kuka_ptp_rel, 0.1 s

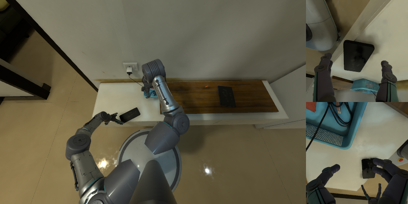R joints 119 17 -15 96 -141 29 -39, 334 -280 124, 6 21 -98, -95 31 1, 54, tips 0 -34 89, 8 31 88, -8 30 87. L joints 83 2 45 60 -36 -37 -163, 358 -16 56, -12 -41 -91, 98 -20 -4, 83, tips 0 50 96, 8 -49 97, -8 -49 97. Torso joints 26. Camera 22 -43 833, 29 -30 -91, -72 -69 0

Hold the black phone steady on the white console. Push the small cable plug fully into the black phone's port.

R: PTP_REL {A1 -1.04, A2 0.89, A3 -2.40, A4 -2.94, A5 -0.69, A6 1.55, A7 0.91}
R: GRIP(47.1)
R: SET_thumb({thumb_x 0.0, thumb_y 1.0, thumb_z -1.3})
L: PTP_REL {A1 -1.45, A2 -0.68, A3 0.14, A4 -1.97, A5 0.02, A6 -0.24, A7 -0.72}
